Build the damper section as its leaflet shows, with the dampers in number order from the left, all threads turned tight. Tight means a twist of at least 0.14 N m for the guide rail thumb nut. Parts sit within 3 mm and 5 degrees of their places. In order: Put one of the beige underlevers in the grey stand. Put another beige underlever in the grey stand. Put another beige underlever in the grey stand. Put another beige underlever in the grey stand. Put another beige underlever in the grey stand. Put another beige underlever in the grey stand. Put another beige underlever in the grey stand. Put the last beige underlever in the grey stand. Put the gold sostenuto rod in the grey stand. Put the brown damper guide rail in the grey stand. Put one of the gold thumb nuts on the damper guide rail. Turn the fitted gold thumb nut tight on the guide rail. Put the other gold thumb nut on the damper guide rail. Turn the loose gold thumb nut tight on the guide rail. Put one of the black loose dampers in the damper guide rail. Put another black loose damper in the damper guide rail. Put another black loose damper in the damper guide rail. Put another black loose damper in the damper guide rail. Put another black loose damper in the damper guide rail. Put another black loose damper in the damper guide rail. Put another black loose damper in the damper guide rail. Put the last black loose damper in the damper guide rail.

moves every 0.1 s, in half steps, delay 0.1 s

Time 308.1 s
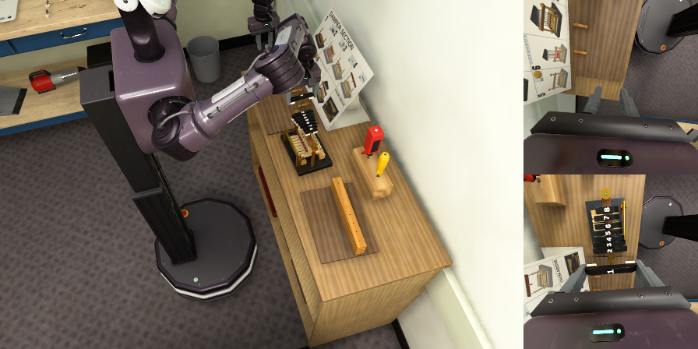C557 R522742490500600499405500468088e501647421 L491741561500600500405500468033e421658580

hold
R498502498
R496508499
R498510498
R498510498
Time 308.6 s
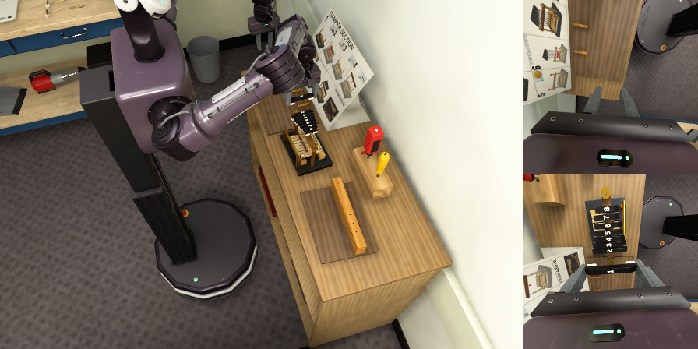C557 R522743490500600499405500468088e501648422 L491741561500600500405500468033e421658580

R497510496
R497510496
R497510496500500500500
R497510496
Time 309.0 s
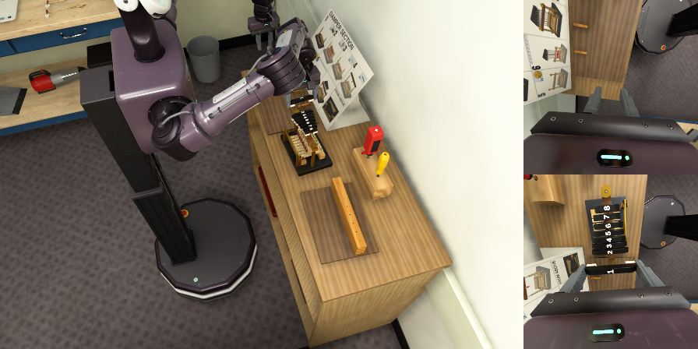C557 R522745490501600499405501468088e501649422 L491742561500600500405500468033e421658580

R497510496
R497510496
R497510496
R497510496
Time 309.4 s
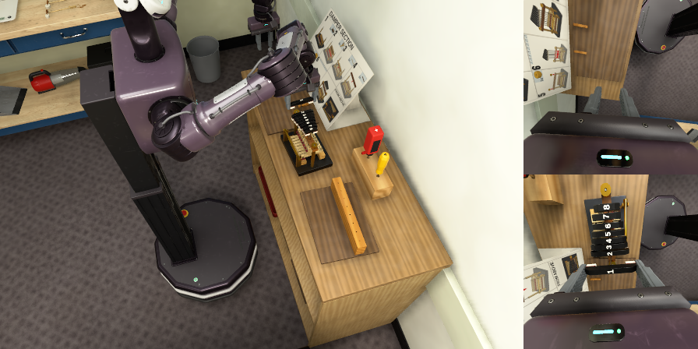C557 R522748490501600499405501468088e502651422 L491742561500600500405500468033e421658580

R497510496
R497510496
R497510496
R497510496
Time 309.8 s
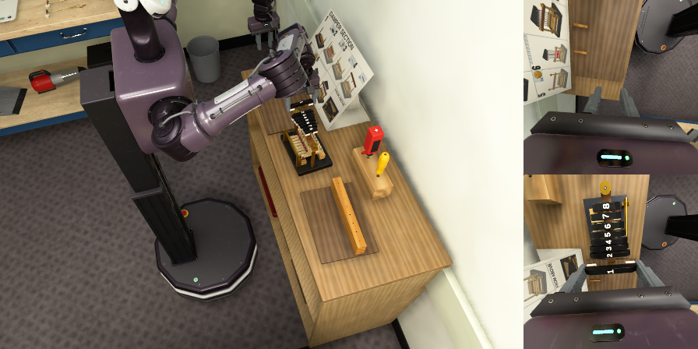C557 R522750490501600499405501468088e502652422 L491741561500600500405500468033e421658580

R497510496
R497510496
R497510496
R498510498
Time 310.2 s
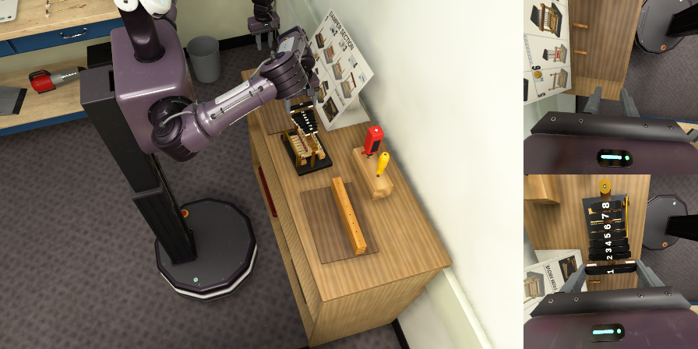C557 R522753490501600499405501468088e503654423 L491741561500600500405500468033e421658580

R498510498e498504511
R497510496
R497508496
R497510496
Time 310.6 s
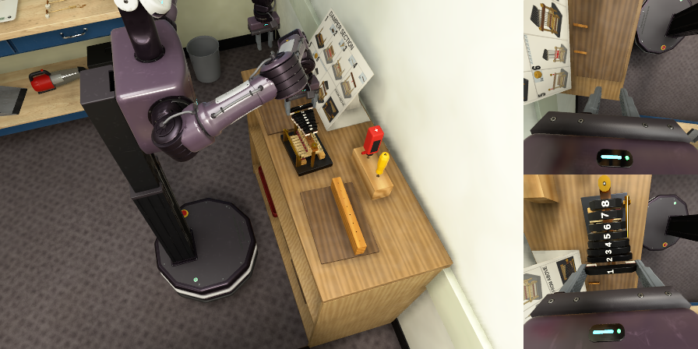C557 R522756490501600499405501468088e503654424 L491742561500600500405500468033e421658580

R497510496
R497510496
R497510496
R497510496
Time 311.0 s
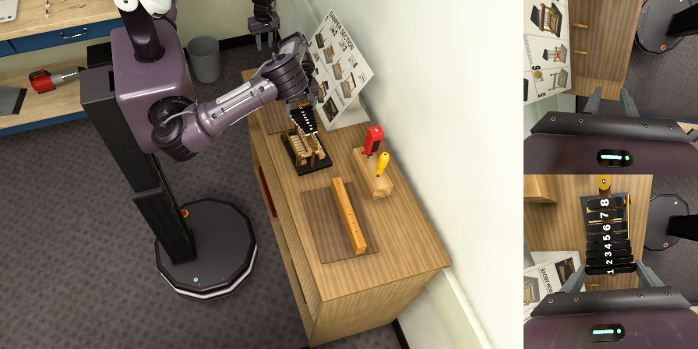C557 R522758490501600499405501468088e503656424 L491742561500600500405500468033e421658580

R497508496
R497506496
hold
hold
hold
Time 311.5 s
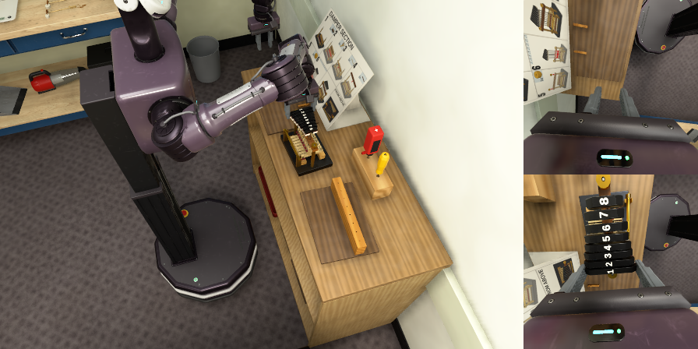C557 R522760490501600499405501468088e504657424 L491741561500600500405500468033e421658580

R499502496500500500512
hold
hold
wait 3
R497490496
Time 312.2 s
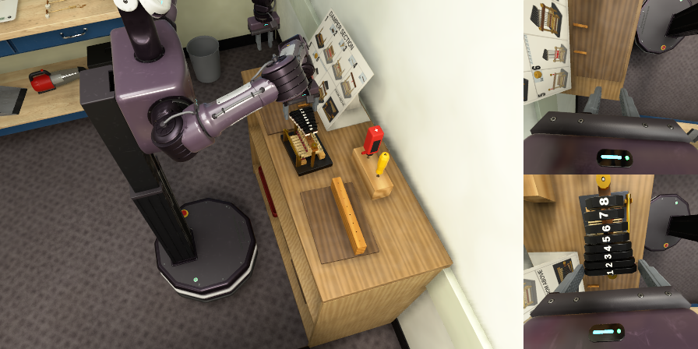C557 R522760490501600499405501468100e504657424 L491742561500600500405500468033e421658580

R497474494
R495452485
R494426469
R493412450e490446447
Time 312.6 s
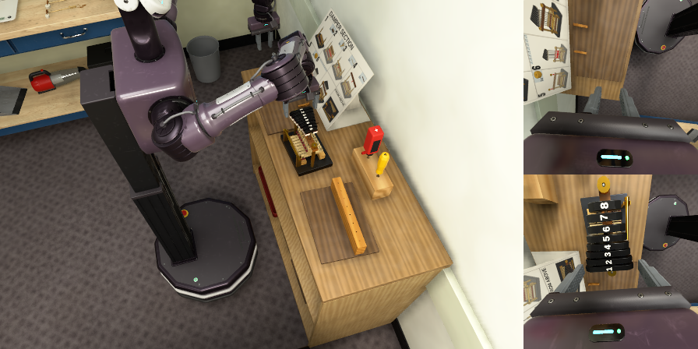C557 R522753488501600499405501468100e503651419 L491742561500600500405500468033e421658580

R488414435500500502500e488446435
R488430437e488458437
R493452450500500502500e489474455
R494472469
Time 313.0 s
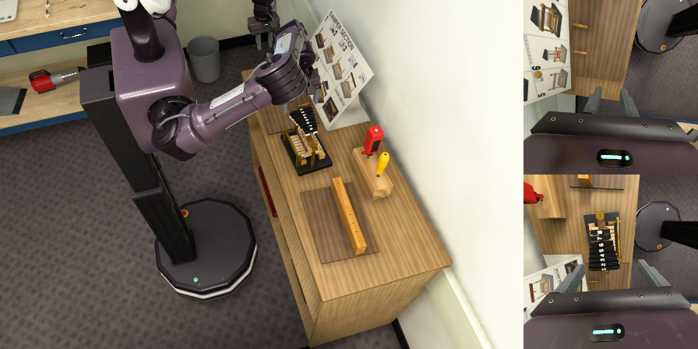C557 R520737477501600500405501468100e501643407 L491741560500600500405500468033e421658580

R497484482
R499490492
R497496494
hold
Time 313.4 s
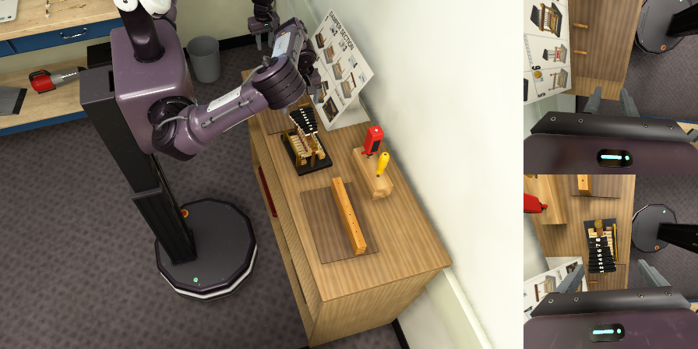C557 R520733473500600500405500468100e500640403 L491742561500600500405500468033e421658580

hold
hold
hold
hold
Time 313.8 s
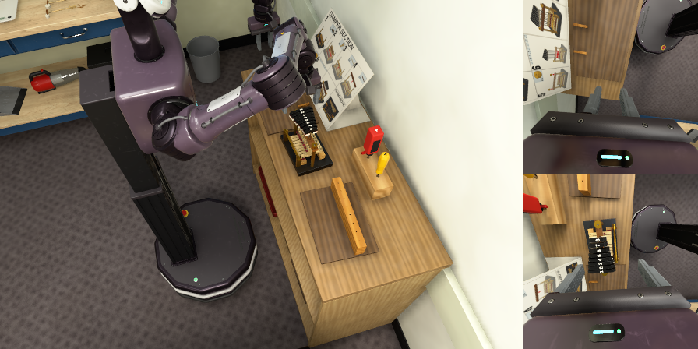C557 R520733472500600500405500468100e500640403 L491741561500600500405500468033e421658580

hold
hold
hold
hold
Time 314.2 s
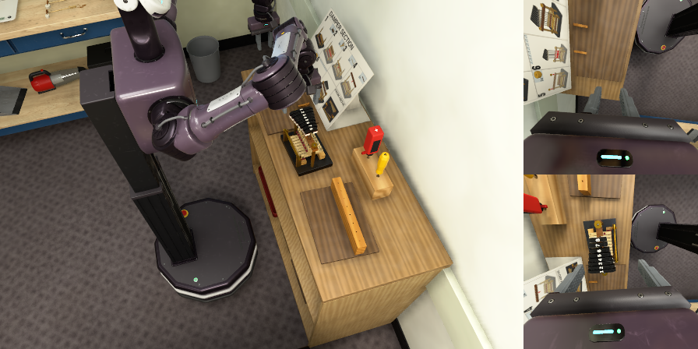C557 R520733472500600500405500468100e500640403 L491742561500600500405500468033e421658580

hold
hold
hold
hold
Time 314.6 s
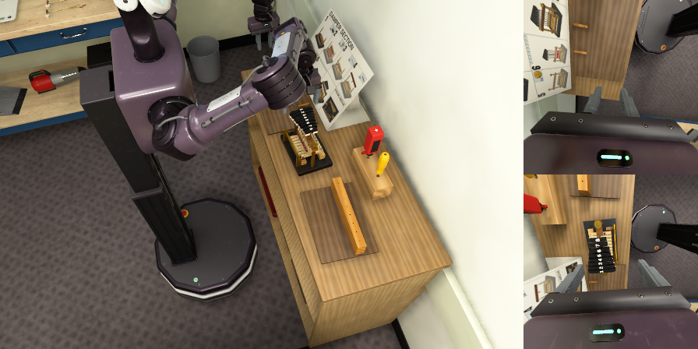C557 R520733472500600500405500468100e500640403 L491741561500600500405500468033e421658580

done
